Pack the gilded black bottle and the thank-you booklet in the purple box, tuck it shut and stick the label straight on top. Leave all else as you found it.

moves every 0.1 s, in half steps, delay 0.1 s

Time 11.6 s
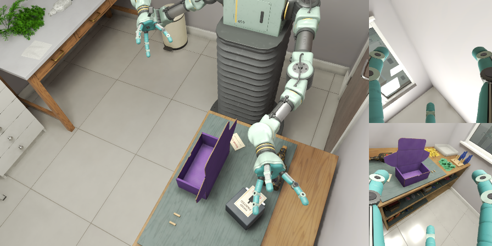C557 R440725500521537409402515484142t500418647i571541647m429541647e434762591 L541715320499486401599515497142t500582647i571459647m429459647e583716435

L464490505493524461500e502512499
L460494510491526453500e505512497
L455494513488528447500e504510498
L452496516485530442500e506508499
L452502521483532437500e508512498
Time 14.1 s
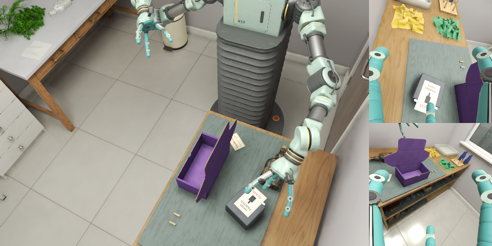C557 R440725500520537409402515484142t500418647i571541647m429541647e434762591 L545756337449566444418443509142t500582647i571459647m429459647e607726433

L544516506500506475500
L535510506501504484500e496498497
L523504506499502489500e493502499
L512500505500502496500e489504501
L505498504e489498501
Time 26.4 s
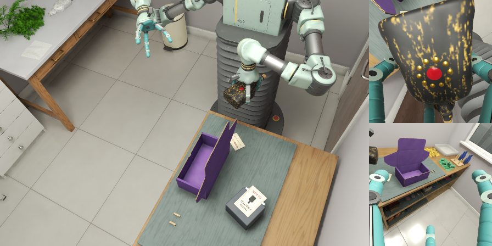C557 R440725500521537409402515484142t500418647i571541647m429541647e435762591 L541767461503600494419506558094t500567645i545473648m463475646e601721433

hold
hold
hold
L503498501
hold
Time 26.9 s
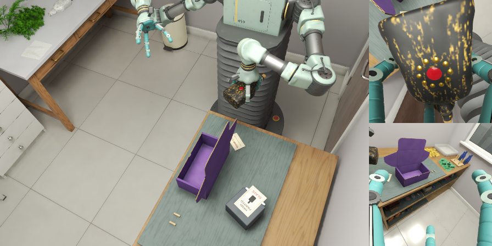C557 R440725500521537409402515484142t500418647i571541647m429541647e435762592 L541767461503600494419506558094t500567645i545473648m463475646e601721433

L504500500
hold
Lt499461498i488526495m517531490
hold
hold
B500498501
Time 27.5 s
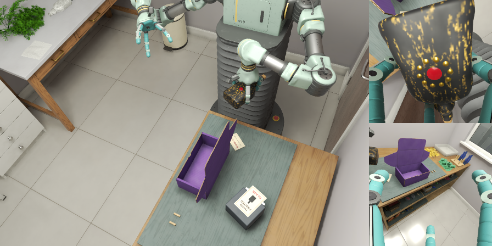C557 R440725500521537409402515484142t500418647i571541647m429541647e435762591 L541767461503600494419506558094t500567645i545474648m463475646e601722433

B500494505
B500486510
B501479517
B502471522
B502464528
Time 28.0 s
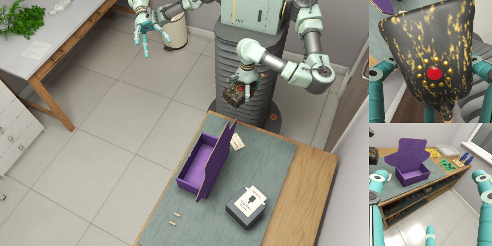C557 R438725498523537410403515481142t500418647i571541647m429541647e430762590 L540767462503600495417505555094t500567645i545474648m463475646e600722436

B502457532
B502451537
B503446541
B504442545
B505438548
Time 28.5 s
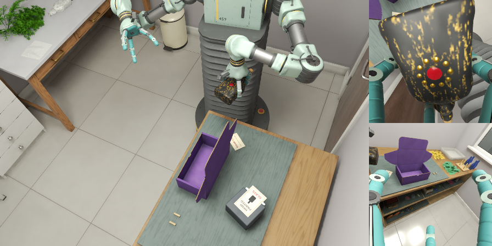C557 R423725491536537414407515468142t500418647i571541647m429541647e401762581 L528767470504600495410505543094t500567645i545474648m463475646e592722453

B505435550
B505432552
B505430553
B505429554
B505430554
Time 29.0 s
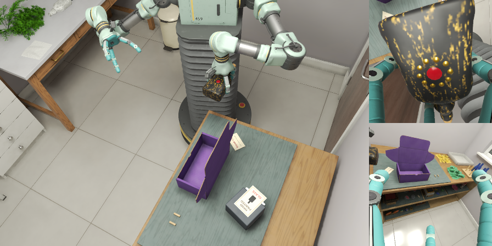C557 R405725479550537422414515451142t500418647i571541647m429541647e368762563 L513767477505600496404506526094t500567645i545474648m463475646e578722471

B505431553
B505433551
B504436549
B504439547
Lt499460498i489525495m518530490 B504443544
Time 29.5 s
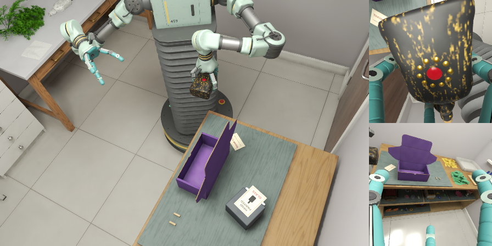C557 R390725464563537432424515437142t500418647i571541647m429541647e339761541 L497767481505600497401506509094t500567645i545474648m463475646e563722487

B503448540
B502454535
B502460530
B502467525
B501474520
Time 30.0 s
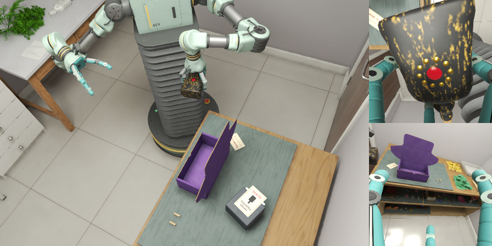C557 R382725454571536439431515429142t500418647i571541647m429541647e324761525 L486767482506600497400506498094t500567646i546474648m463475646e553722495

B501482515
R505496505 B501489509
B502495505
B506493506
B514485514
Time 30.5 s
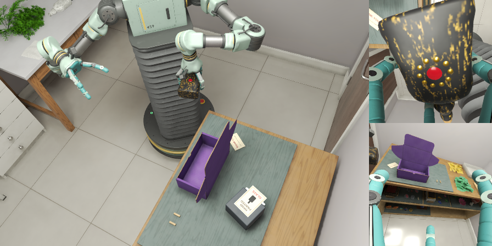C557 R381725450573537442434515426142t500418647i571541647m429541647e318762516 L484767482506600497400505494094t500567646i546474648m463475646e548722498

B523475523
B532467532
B540460538
B546454543
B549451547
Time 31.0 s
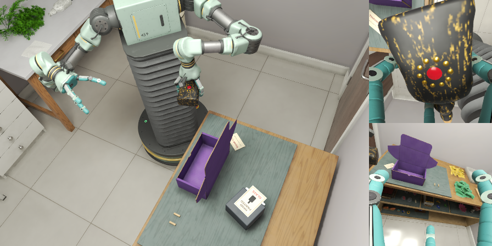C557 R382725424579537451443515420142t500418647i571541647m429541647e313762484 L480767467506600498402506483094t500567646i546474648m463475646e542722490

B550450549
B550451549
B548452546
B545456543
B539461538
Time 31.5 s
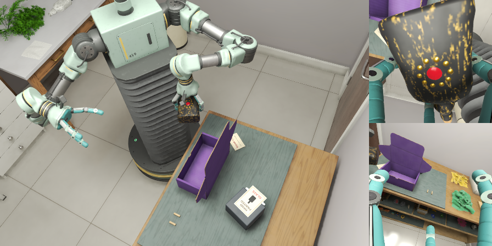C557 R388725390585537463455515412142t500418647i571541647m429541647e311762444 L479767448506600499405506469094t500567646i546474648m463475646e537722481

B532468531
B523476523
B514485514
hold
hold
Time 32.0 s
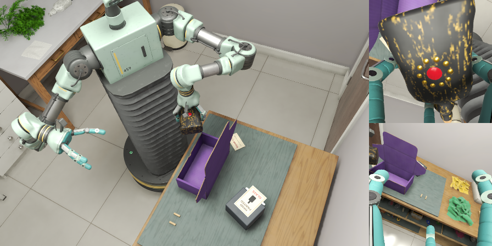C557 R394725371588537470463515408142t500418647i571541647m429541647e312761415 L480768436506600500408506460094t500567646i546474648m463475646e535722474

hold
hold
hold
hold
hold
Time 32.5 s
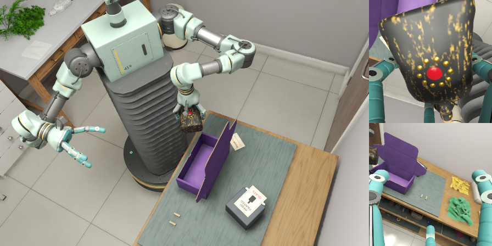C557 R394725372588537470463515408142t500418647i571541647m429541647e312762415 L480767437506600500408506461094t500567646i546474648m463475646e534722474

hold
hold
hold
hold
hold
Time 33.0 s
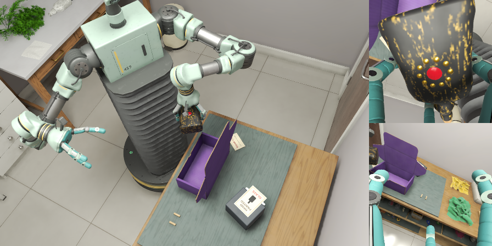C557 R394725372588537470463515408142t500418647i571541647m429541647e312762415 L480767437506600499408506461094t500567646i546474648m463475646e534722474

L501502487500506500500
L503512472500512500500
L506526443500522500500
L510538420500530500500
L514546399500538500500
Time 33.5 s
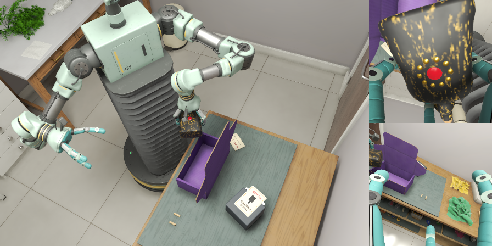C557 R394725372588537470463515408142t500418647i571541647m429541647e312762415 L480772429506600500405506471094t500567646i546474648m463475646e532722471

L515550388500542500500
L513552384498542499500e456518453
L510552385498542499500e447522448
L512554393498542499500
L514552402498540499500
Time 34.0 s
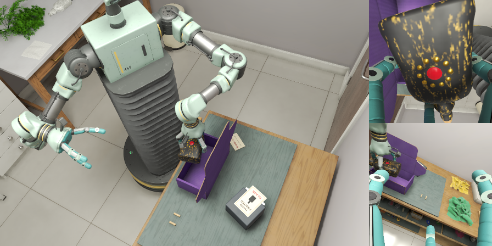C557 R394725372588537470463515408142t500418647i571541647m429541647e312762415 L483783406507600499400507498094t500567646i546474648m463475646e525725463

L516544426497532501500
L515532451497522501500
L512516477497512501500
hold
hold
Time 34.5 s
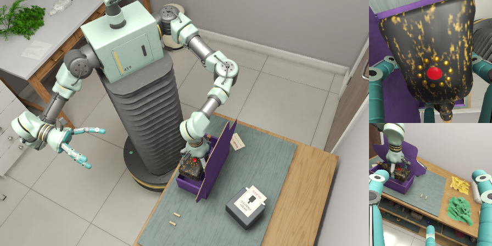C557 R394725372588537470463515408142t500418647i571541647m429541647e312762414 L486792392506600498402507518094t500567646i546474648m463475646e517728456

hold
hold
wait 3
L500492504
hold
Lt499459497i488524495m517530490
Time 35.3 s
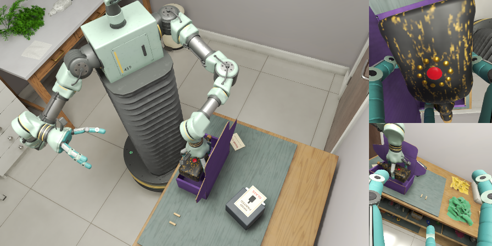C557 R394725372588537470463515408142t500418647i571541647m429541647e312762414 L486792392506600497402507518094t500567646i546474648m463475646e517728456

hold
hold
L502502504
L505510503
L511524502
L515536502
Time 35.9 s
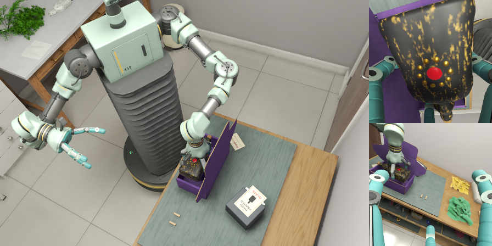C557 R394725372588537470463515408142t500418647i571541647m429541647e312762414 L486794392506600497402507518094t500567645i546474647m463475646e517729456

L516550500
L513562501
L510568499500502500500
L507570500
L506564501e478548501
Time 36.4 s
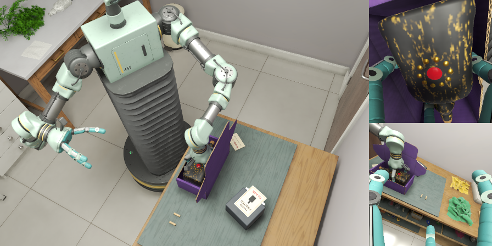C557 R394725372588537470463515408142t500418647i571541647m429541647e312762414 L489808392507600498402507518094t500567645i546474647m463475646e515737457

L502556504499500502500
L500544504
L500532504
L499518502
L501508503
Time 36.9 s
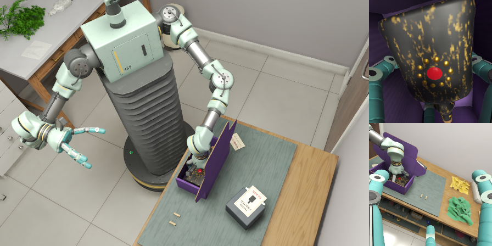C557 R394725372588537470463515408142t500418647i571541647m429541647e312762415 L490818392506600498402506518094t500567645i546474647m463475646e512744458

L499500502
L501500503t499470501i487516497m516522493
Lt500489501i496506500m505507499
Lt500501500i501500500m499500500
Lt500502500i502499500m498499500
Lt500503500i503499500m497499500
Lt500503500i505498500m496499500
Lt500506500i512494499m481492500
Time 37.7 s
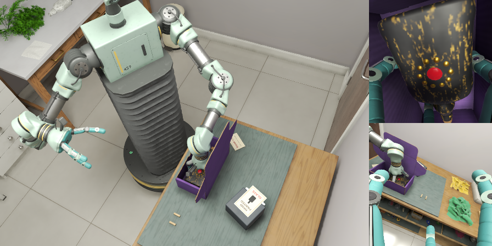C557 R394725372588537470463515408142t500418647i571541647m429541647e312762415 L489819392506600497402506518100t500571645i546472648m460473646e512745458

Lt500503501i514493499m482493500
Lt500501501i515492498m483494499
Lt500498501i513492497m490498499
Lt500498500i511492497m498500500
Li509492497m501501500
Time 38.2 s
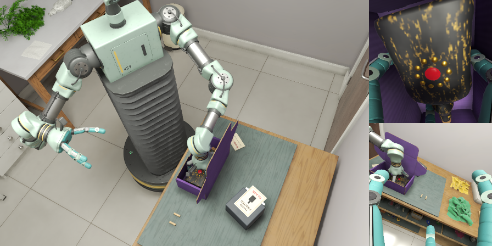C557 R394725372588537470463515408142t500418647i571541647m429541647e312762415 L489819392506600498402506518122t500573647i558469647m441465646e512745458

Li508492497
Lt500493501i499498500m504503501
Lt500486501i488504501m512508502
L501496503t500479501i477511500m521513501
Lt500480500i476513499m523515500
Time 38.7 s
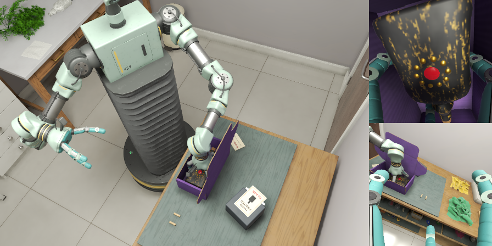C557 R394725372588537470463515408142t500418647i571541647m429541647e312762415 L489819391506600497402506518106t500564647i551470648m449469648e511745458

Lt500486500i487509500m512509500
Lt500494500i500509500m491498500
L500488504t500496500i504509500m485495499
L500478504t500498500i506506500m485494499
L500454504t500499500i506503500
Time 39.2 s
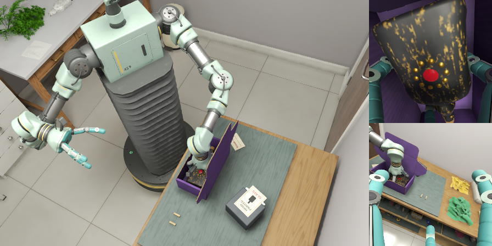C557 R394725372588537470463515408142t500418647i571541647m429541647e312762415 L490819392506600498402506518104t500565647i550469648m451470648e512745458

L498428503500500500500i504501500m495500500
L497402505t500499500i498500500m503502500
L494388510t500502500i497498500
L493394528t500502500i498499500
L490408548t500495500i500501499m501501499e535456516
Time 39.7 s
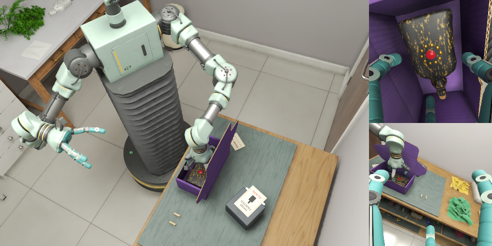C557 R394725372588537470463515408142t500418647i571541647m429541647e312762415 L489799393506600497402507518109t500566647i552468648m448469647e517732457

L493436575t500493500i498503500m503503500e549474539
L498462597t500485500i486509499m514509499e555492552
L508484612t500496500i497501500m502501500
L516498617t500498500i498501499m501501500
L524504617t500501500m497498500
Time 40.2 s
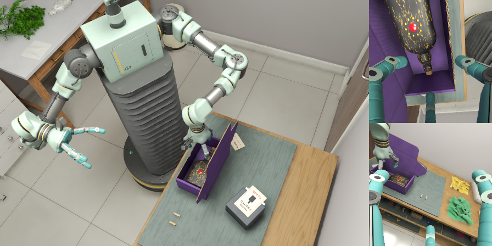C557 R394725372588536470463515408142t500418647i571541647m429541647e312762415 L489791412506600497402507518092t500556647i546473647m454473647e530729469

L529508615t500499500i499501500m501501500
L536508612498498503500t500497500m502501500
L541508611496494507500t500495500i496503500m504502500
L546510611493490512500
L548510610492488516500t500496500i496502500m504502500e549524644
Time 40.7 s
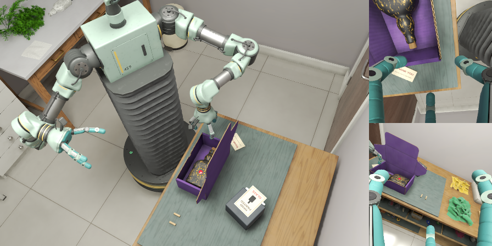C557 R394725372588536470463515408142t500418647i571541647m429541647e312762415 L495793434504600495401505516087t500552647i544475647m456474647e540730485

L552512608490486520500t500496500i496502500m504502500e542524660
L556512605489484522500t500495500i496502500m504503500
L559514605489482522500t500495500i496502500m504503500
L562514602491482523500t500495500i496502500m504503500
L564514599493482524500t500495500i496502500m504502500
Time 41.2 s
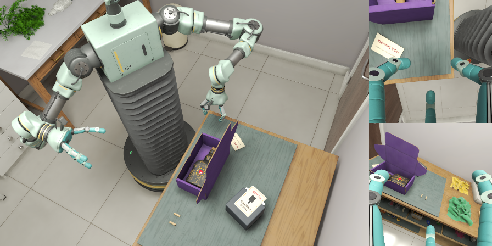C557 R394725372588537470463515408142t500418647i571541647m429541647e312762415 L508796459489598487401489504074t500545647i539478647m461478647e549734528

L569514595493482524500t500496499i495503499m505502499
L574516591493482524500t500486497i483510496m517509496
L580520585495482525500t500495500i496503500m505502500
L584524574496484526500t500496501i498501501m502501501
L589526558498484527500t500496500i495503499m505503499
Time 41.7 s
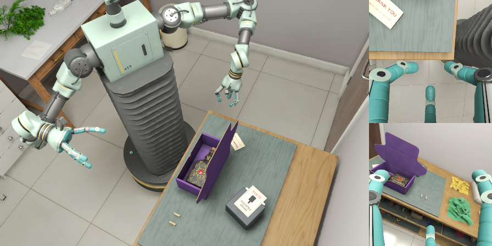C557 R394725372588537470463515408142t500418647i571541647m429541647e313762414 L524800478473594480405471492053t500536646i529483646m471483646e545725557

L590530525497484528500t500485496i481511493m519511493
L581534493499484530500t500496500i497502500m503502500
L562534451498486531500t500496500i496502500m504503500
L540532421498486534500t500492498i492504498m508505498
L519526402498488534500t500501500i501499501m499500501
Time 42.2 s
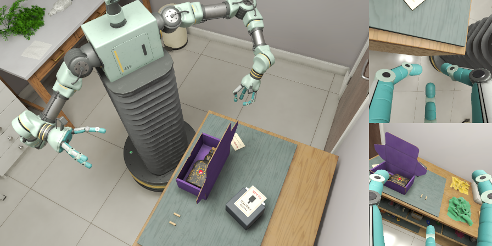C557 R394725372588537470463515408142t500418647i571541647m429541647e313762414 L539807477457587475414452483035t500528645i521488645m479488645e545727556

L502522394500488535500t500494499i493504498m507504498
L487518392500488535500t500503503i506497504m494497504
L480518393501490533500t500498500i498501500m503501500
L473518393500492531500t500490496i487508494m513508494
L469518393501494526500t500499501i501499501m499499501
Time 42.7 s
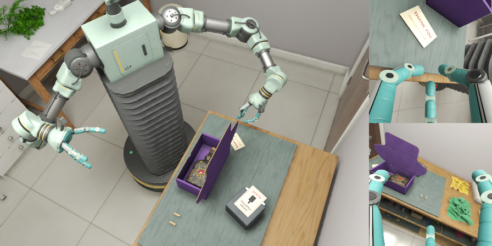C557 R394725372588537470463515408142t500418647i571541647m429541647e312762414 L538812451436571471433430476021t500521644i515491644m485492644e546744527

L461518398501494517500t500496499i495503498m505503498
L459516408501496510500t500504504i507496505m492495505
L463512429t500498499i497502499m503502499
L473510451t500490495i487508493m513507493
L485506475t500501501i503498502m496498502
